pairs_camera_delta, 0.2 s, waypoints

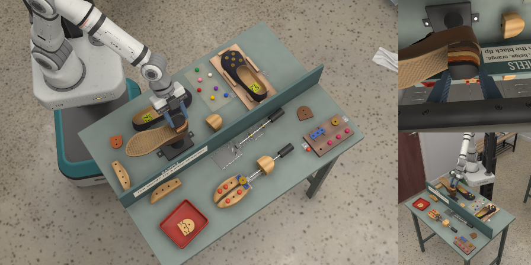R -70 -44 1731, 31 70 65, 83 -53 18, 46. Camera 1766, -4 -38 -92

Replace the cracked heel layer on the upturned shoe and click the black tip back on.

position x=+1 y=+7 z=+17 rotation rx=+0.6 ry=-0.6 rz=+0.3 grip=-12
